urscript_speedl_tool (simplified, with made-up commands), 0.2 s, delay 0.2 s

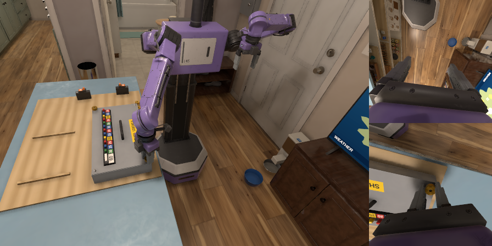R -92 653 513, 0 100 0, 68 0 -73, 26. L 350 427 967, 0 100 0, 95 0 31, 94. Base. Camera 1562, 6 66 75, 100 -9 0

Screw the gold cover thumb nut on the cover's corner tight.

right: speedl(in_tool([0.001, 0.001, 0.000, -0.01, 0.01, 2.24]), a=5)
right: rq_move(255)
left: speedl(in_tool([0.000, 0.000, 0.000, 0.00, 0.00, 0.00]), a=5)
left: rq_move(0)
set_base([0.000, 0.000, 0.00])
